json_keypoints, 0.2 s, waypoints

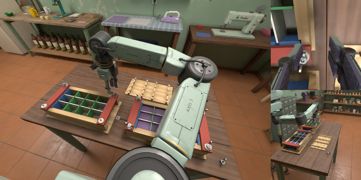R 588 253 125, 0 0 -100, 100 -4 0, 45. Base. Camera 232 21 548, 65 18 -74, 27 -96 0
{"arm": {"points": [588.4, 254.0, 244.8, 555.7, 254.8, 124.9, 620.6, 252.2, 124.8]}, "base": [0.0, 0.0, 0.000]}

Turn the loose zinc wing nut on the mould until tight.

{"arm": {"points": [610.9, 247.7, 244.8, 578.2, 246.4, 124.9, 642.6, 250.0, 124.7]}, "base": [0.2, 0.0, 0.000]}
